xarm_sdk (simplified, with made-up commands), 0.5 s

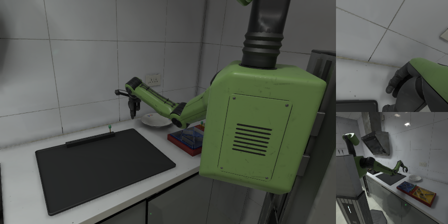R 581 -531 105, 0 0 -100, 38 -93 0, 22, tips 15 28 125, 24 65 125, 6 66 125, -10 40 66. Base. Camera 95 436 550, 26 -89 -36, -95 -30 6
arm.set_servo_cartesian([581.2, -531.2, 104.6, 180.0, -0.2, 22.2])
arm.set_gripper_position(196)
arm.move_thumb(15.1, 28.2, 124.7)
arm.move_index(23.5, 65.0, 125.4)
arm.move_middle(6.4, 65.7, 125.1)
arm.move_ring(-9.9, 40.3, 65.8)
base.move(0.0, 0.0, 0.0)

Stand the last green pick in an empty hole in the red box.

arm.set_servo_cartesian([580.9, -532.3, 104.5, 179.9, -0.2, 22.1])
arm.set_gripper_position(197)
arm.move_thumb(15.3, 28.3, 124.7)
arm.move_middle(6.4, 65.7, 125.0)
arm.move_ring(-9.9, 40.3, 65.9)
base.move(0.0, 0.0, 9.1)
